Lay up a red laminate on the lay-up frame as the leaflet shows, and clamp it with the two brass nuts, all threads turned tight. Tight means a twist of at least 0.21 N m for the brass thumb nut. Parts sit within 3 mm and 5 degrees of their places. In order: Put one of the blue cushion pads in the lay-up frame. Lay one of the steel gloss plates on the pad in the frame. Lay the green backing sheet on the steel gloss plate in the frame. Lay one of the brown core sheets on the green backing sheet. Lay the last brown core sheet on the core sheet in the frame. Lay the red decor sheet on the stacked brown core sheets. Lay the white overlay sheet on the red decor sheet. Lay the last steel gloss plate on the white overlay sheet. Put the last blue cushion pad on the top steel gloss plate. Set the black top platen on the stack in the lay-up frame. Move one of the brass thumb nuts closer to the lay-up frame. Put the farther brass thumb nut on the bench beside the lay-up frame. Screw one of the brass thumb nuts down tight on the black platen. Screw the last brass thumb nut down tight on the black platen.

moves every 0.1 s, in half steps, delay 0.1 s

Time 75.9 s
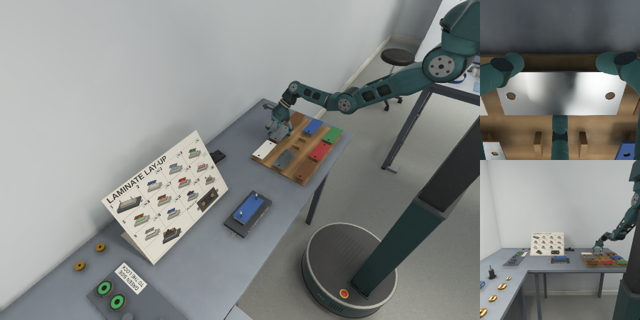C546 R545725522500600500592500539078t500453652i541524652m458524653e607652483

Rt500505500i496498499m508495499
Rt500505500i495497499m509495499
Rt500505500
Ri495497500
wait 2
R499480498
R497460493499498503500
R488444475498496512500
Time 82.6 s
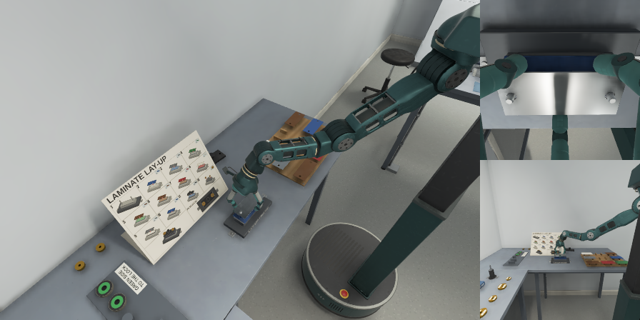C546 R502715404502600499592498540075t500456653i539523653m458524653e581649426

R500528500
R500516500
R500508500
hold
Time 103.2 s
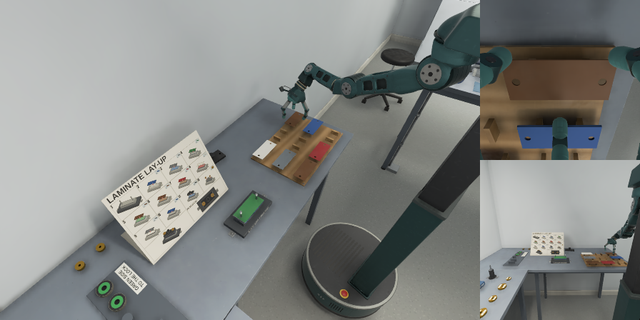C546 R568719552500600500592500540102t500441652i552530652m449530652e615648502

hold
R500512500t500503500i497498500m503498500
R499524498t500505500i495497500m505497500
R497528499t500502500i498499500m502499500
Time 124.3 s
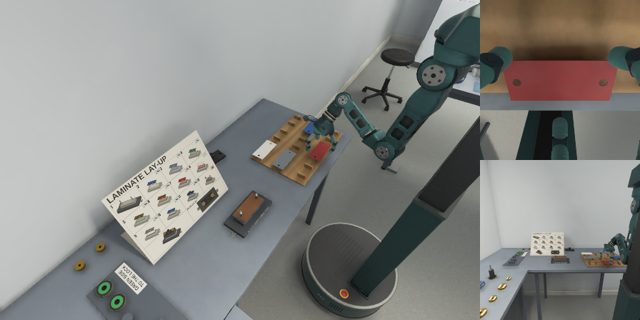C546 R590719489500600500592500540102t500441653i551530653m449530652e643683446

R500528500t500506500i494496500m508496501
R502526499t500499500i500500499m500500499
R502516499t500502500i496498500m504498500
Rt500499500i501500500m498501500
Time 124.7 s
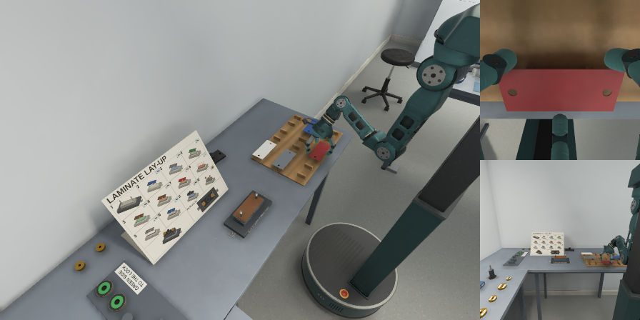C546 R590724489500600500592500540092t500445653i548528653m454527653e644683445

hold
Rm498501500
Rt500507500i496497500m504497500
hold
Rt500507500
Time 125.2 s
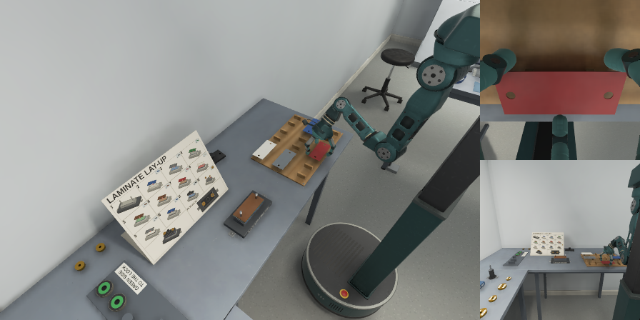C546 R590725489500600500592500539093t500446653i548528653m453527653e644683445

Rt500504500i496498500m504498500
Ri496498500m504498500
Ri496498500
Rm503498500
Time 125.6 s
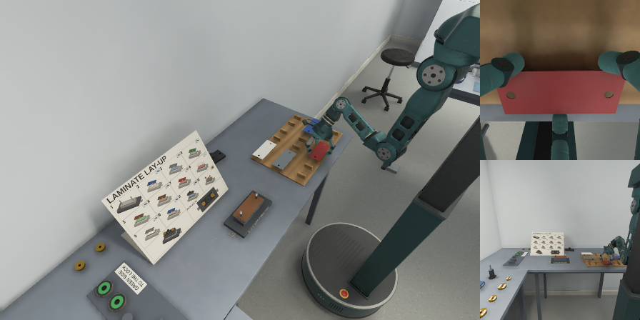C546 R590725489500600500592500539080t500453653i542525653m458524653e644683445

Rt500502499i496498500m504498500
Ri496498500
hold
hold
R497482497t500502500
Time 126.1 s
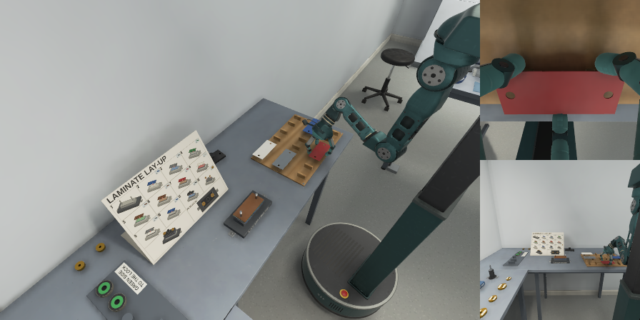C546 R590725489500600500592500539078t500454652i540523653m458524653e644683445

R490462491503500501500i498499499
R472448474508500510500
R456444455513500521500
R442450437514500529500
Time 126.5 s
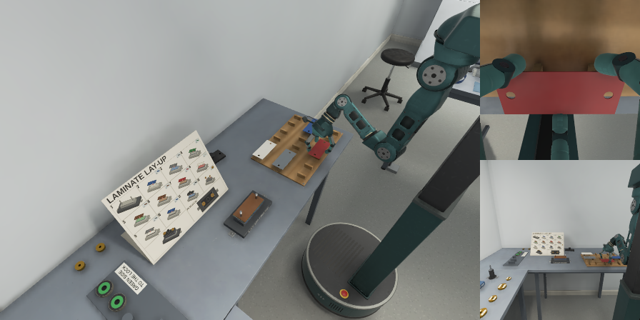C546 R587719487498600502592501540077t500454652i540523652m458524653e644683445

R435460429512500534500
R430470427508498536500
R428478428504498537500
R428482428502498538500
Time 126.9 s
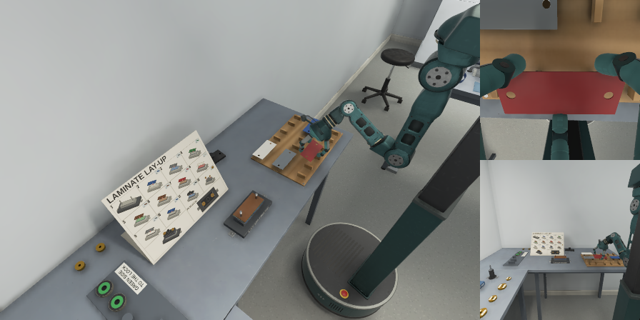C546 R573710473476596511590518541077t500454652i540523652m458524653e651683438

R428484428499498539500
R429486430495496536500
R426490428492496533500
R423490427489496522500
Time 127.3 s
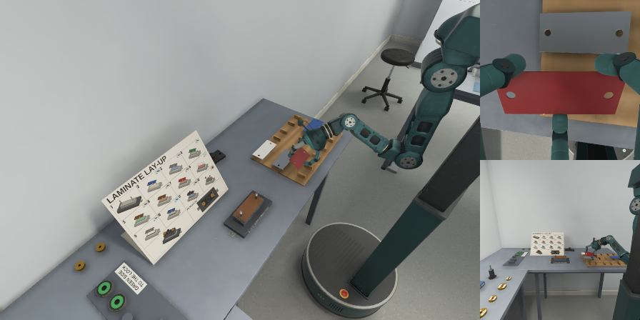C546 R558706458452587510581540542077t500454652i540523652m458524653e658683436

R421490426487496510500
R419490427486496497500
R417492428488496486500
R418492425490496474500
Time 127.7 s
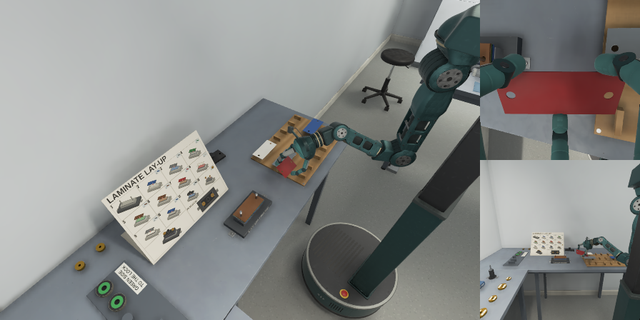C546 R541703443444583502577550540077t500454652i540523652m458524653e650684440

R417494423493498466500
R418494425496498463500
R418496425498498464500
R418498425500500463500
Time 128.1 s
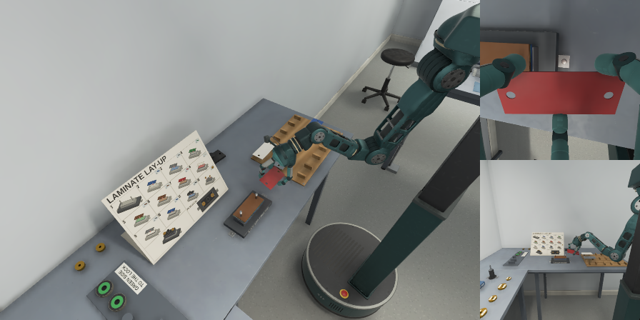C546 R525703427464593497585534539077t500454652i540523652m458524653e622679439

R420502424503500464500
R427508432504500468500
R437514441504500473500
R452520455503500480500
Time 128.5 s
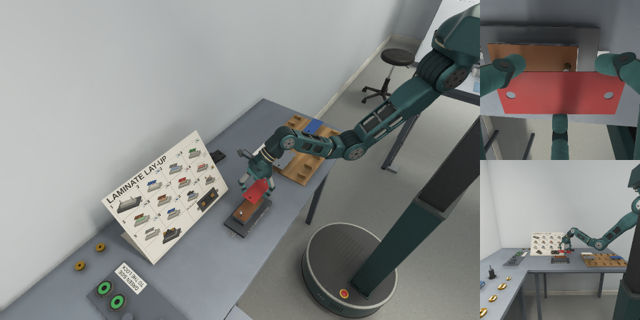C546 R509704412489599498591510540077t500454652i540523652m458524653e594664431

R468524470502498488500
R484522487
R495512498500500500500
hold
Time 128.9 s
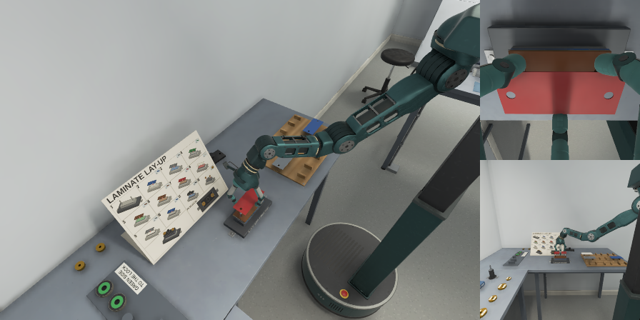C546 R502708405500600500591500540077t500454652i540523652m458524653e582651426

hold
hold
R500506500497500499500
R500510500496500495500
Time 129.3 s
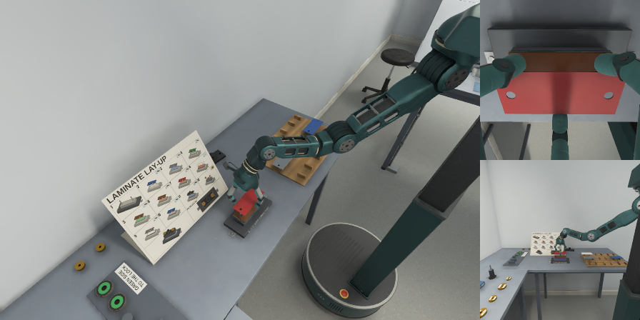C546 R502708405500600500592500540077t500454652i540523652m458524653e582651426

R501512502
R501510502
R503514501
R500516500
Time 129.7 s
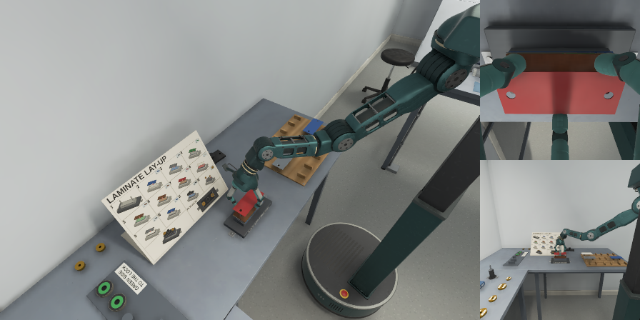C546 R502711405502600498592498540077t500454652i540523652m458524653e581650426

R500528500498500501500
R500536500
R501538502
R500530500
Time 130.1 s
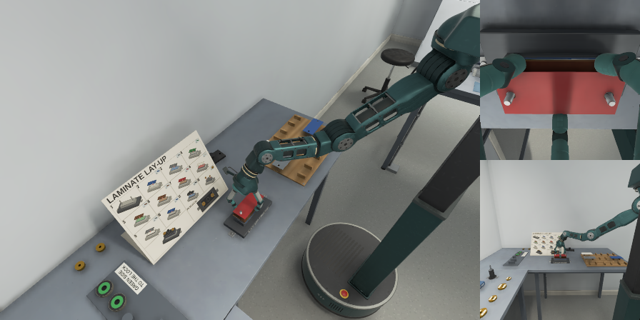C546 R502716405502600498592499540077t500454652i540523652m458524653e581650426

R500516500
hold
hold
Rt500499500i500500501m501499499
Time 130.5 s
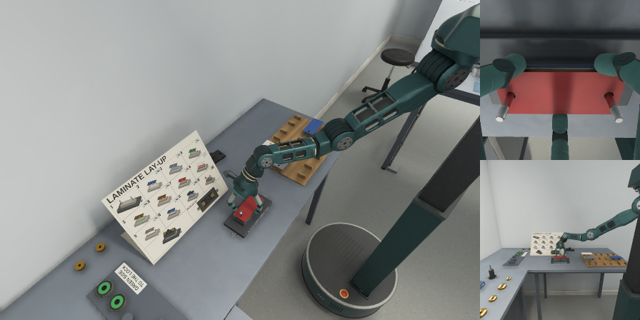C546 R502720405502600497592499540077t500454652i540523652m458524653e580649426

Rt500499500i500500501m501500500
Ri501500500m499500500
R500498500t500499500m499501500
R500480504t500498500i502501499m498501500
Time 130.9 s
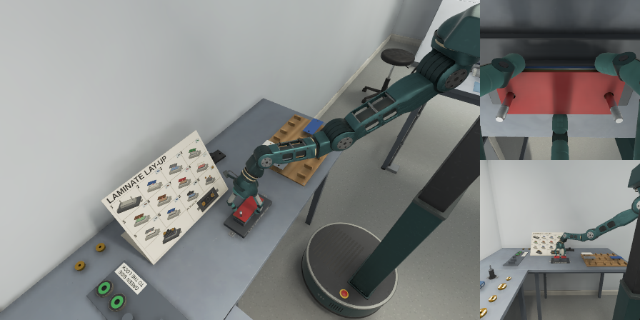C546 R502720405502600497592499540079t500453652i541523653m457525653e580649426

R503462512501500502500t500497500i503501500m498501500
R507450529500500511500t500494500i506503500m495503500
R514450546497500519500t500489500i510506500m491505500
R519450563496500523500m493504500
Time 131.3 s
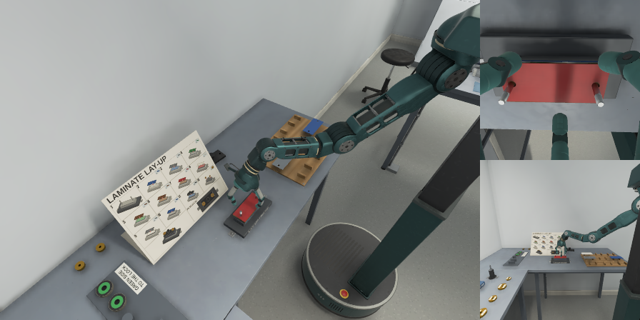C546 R503712409497600497592504540087t500449652i544526653m453527653e584654428

R525456585497500529500m497502499
R530468600499500535500i502501500
R531478610502502536500t500499500
R530484611505502535500
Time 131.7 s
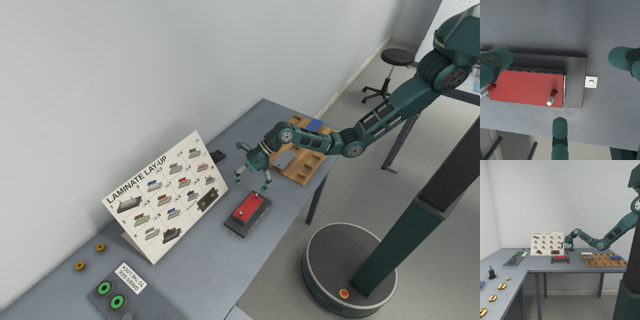C546 R507704426475597496588525540102t500441652i551530652m449530652e599668437

R530492611509502527500
R528500612510502515500
R525504611512502502500
R524508609508502488500
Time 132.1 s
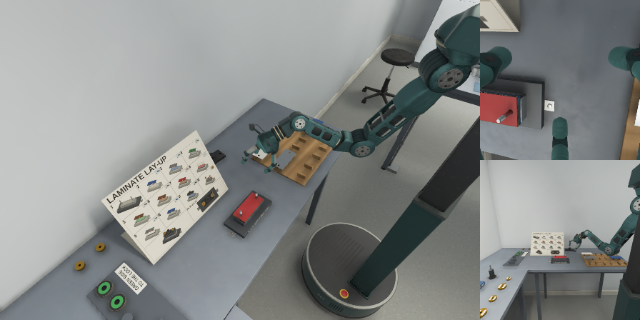C546 R513702450459591501584537540102t500441652i552530652m449530652e613676445

R523512611505502474500
R521518612504502466500
R522526608500502463500
R522536603497500465500
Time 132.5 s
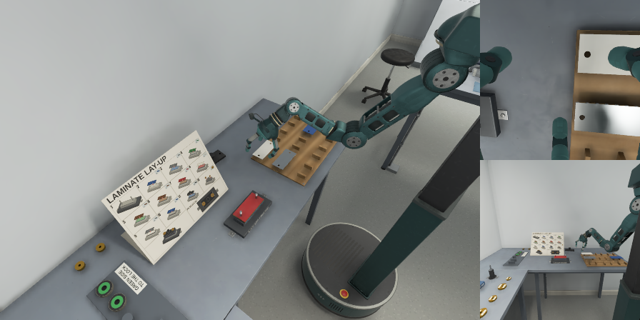C546 R518705473477597505589519541102t500441652i552530652m449530652e608673454

R520546593493500466500
R515552574493500473500
R510550546496502484500
R506540519500500494500
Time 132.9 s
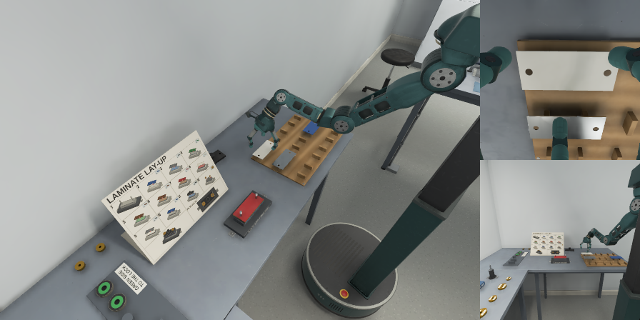C546 R523715490498600500592501540102t500441652i552530652m449530652e599663466

R502520506501500497500
R500504500
hold
hold
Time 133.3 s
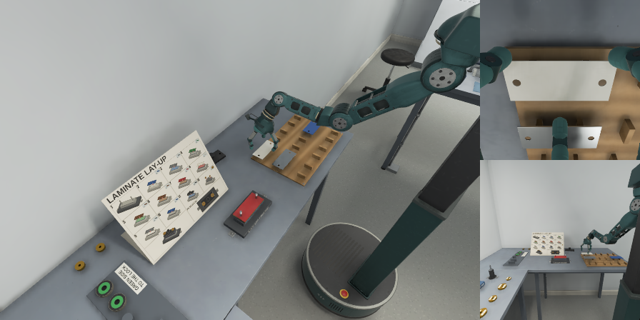C546 R523719492500600500592500540102t500441652i552530652m449530652e597662467

R500514500t500501500m501499500
R499526498t500504500i495497500m506497500
R501530497t500502500i498499500m502499500
R499526498t500502500i497498500m503498500
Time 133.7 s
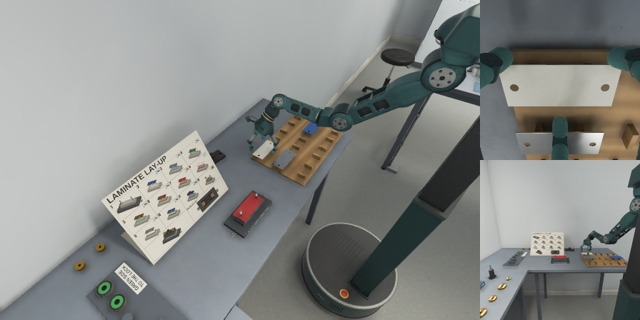C546 R523722492500600500592500540097t500443652i550529652m451528652e597662467

R500516500t500506500i493496500m507496500
Rt500499500i498499500m501500500
Rt500499500i501501500m498501500
hold
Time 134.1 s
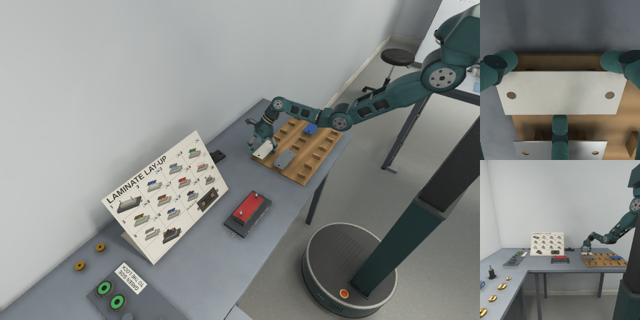C546 R523725491500600501592500540089t500445652i545526652m455526652e597662467

Rt500507500i496498500m504498500
Rt500507500i496498500m504498500
Rt500506500i496498500m504498500
Rt500505500i496498500m503498500
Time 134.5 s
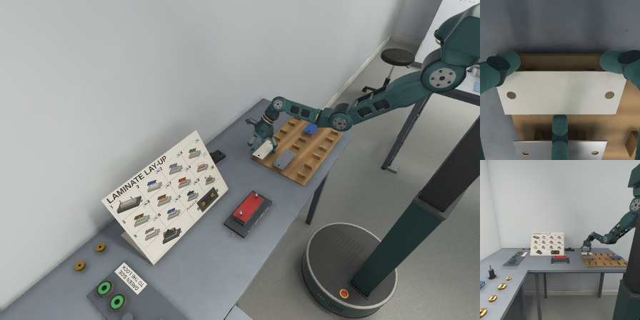C546 R523725491500600501592500540085t500450652i544526652m456525652e597662467

Ri496498500m503498500
Rm503498500
Rm503498500
Rt500502500i497498500
Rt500503500i496498500m503498500
Rm504498500
Rt500503500
hold
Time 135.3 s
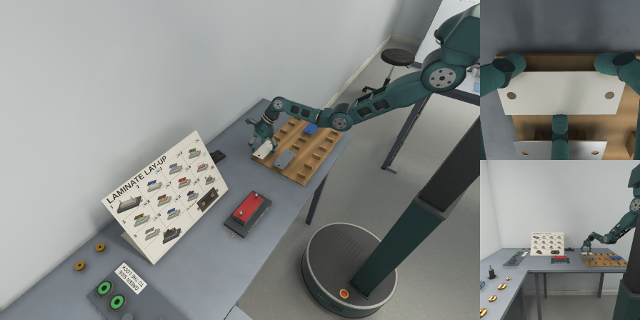C546 R523725491500600500592500540077t500455653i540523653m458525653e597662467

hold
R500482496
R497462488499500503500
R493444466503500512500
R489438442507500523500
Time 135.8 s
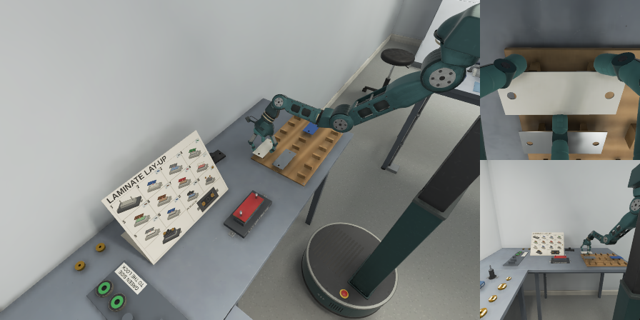C546 R523720490498600500592501540076t500455653i540523653m457525653e598662467

R485448415508500531500
R481460400507500534500
R479472394504500537500
R477476395500500537500
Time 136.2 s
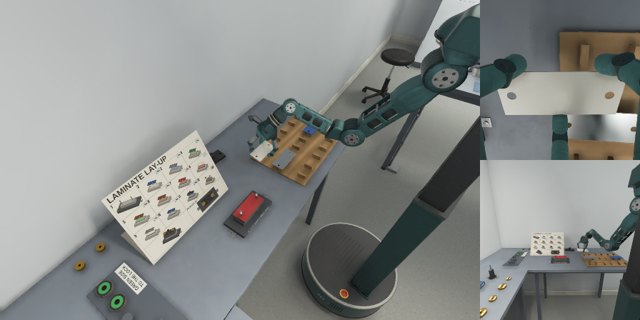C546 R519710472476597506589519540076t500455653i540523653m457525653e607672456

R477482395497498531500
R475482396494498524500
R475484394491498510500
R473486395490498496500
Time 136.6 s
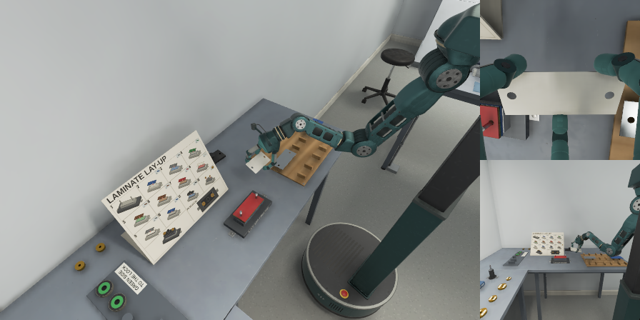C546 R513706450457590504583538540076t500455653i540523653m457525653e615677446

R471488395492498480500
R468490394494498468500
R467492392496498463500
R470496393498498462500
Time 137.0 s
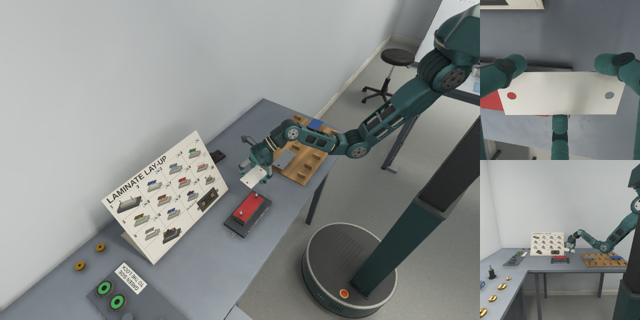C546 R507703428472596498588526540076t500455653i540523653m457525653e605672440

R472502399501500465500
R475510406503500469500
R484520433504500477500
R491526463502500488500
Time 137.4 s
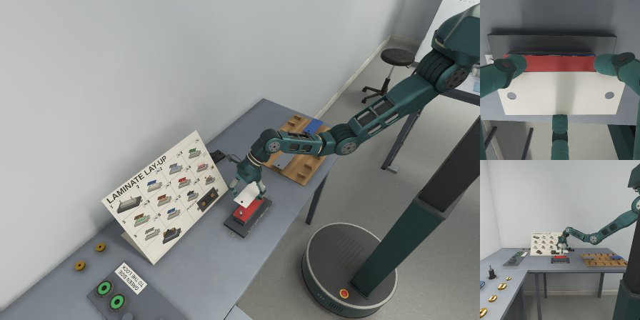C546 R502705408497600499592503540076t500455653i540523653m457525653e587657429

R498520486500500496500
hold
R501500502
hold
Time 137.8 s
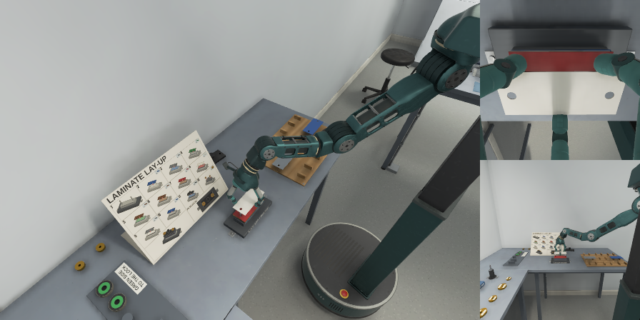C546 R502708405500600500592500540076t500455653i540523653m457525653e582651426

R500502500
R500506500
R500512500
R500512500
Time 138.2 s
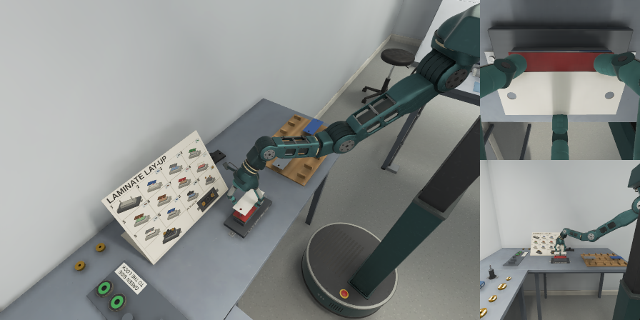C546 R502709404500600500592500540076t500455653i540523653m457525653e583651426

R500510500
R500512500
R500516500
R500526500
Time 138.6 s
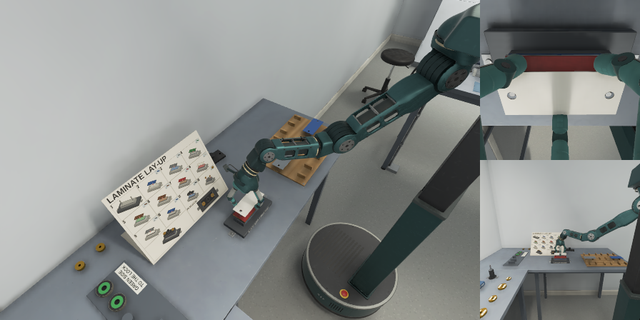C546 R502712405500600500592500540076t500455653i540523653m457525653e582651426

R500536500
R500536500
R500528500500500500500
R500514500
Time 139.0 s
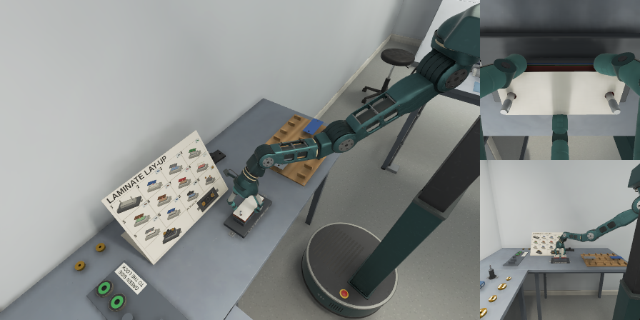C546 R502718404500600500592500540076t500455653i540523653m457525653e582650426

R500506500
hold
hold
hold
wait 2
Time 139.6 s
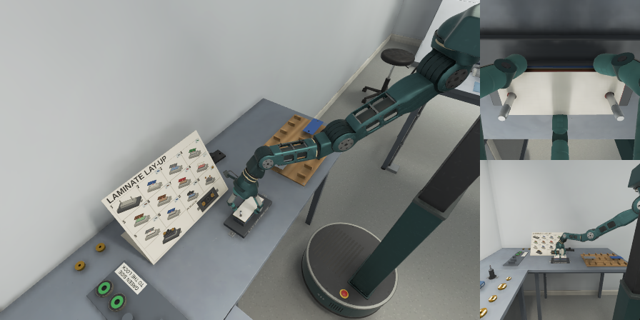C546 R502719404500600500592500540076t500455653i539523653m457525653e581649426

R500502500
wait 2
Rt500499500i501500500m503498500
Rm501499500
Rm499500500
R501498502t500499500i501500500m499501500
R501480504t500498500i502501500m498501500
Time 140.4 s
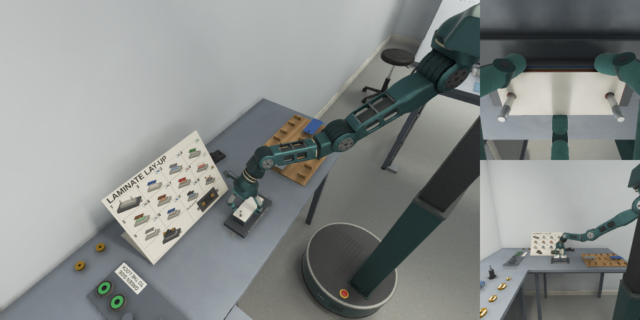C546 R502720404500600500592500540078t500454653i540523653m457525653e581649426

R506462510501500502500t500497500i503501500m498501500
R515454526497500510500t500493500i506503500m495503500
R527458541496500517500t500489500i510506500m491505500
R537466554496500521500t500489500
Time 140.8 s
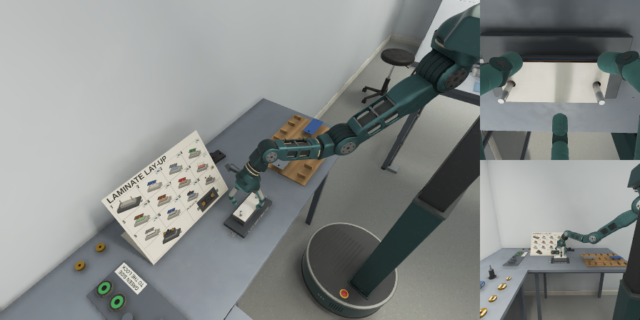C546 R503712408496600499592504540087t500449653i544525653m453527653e585655428

R545474568497500525500t500493500m496502500
R553486582497500531500
R557494587498500533500
R559498586502502532500m501500500
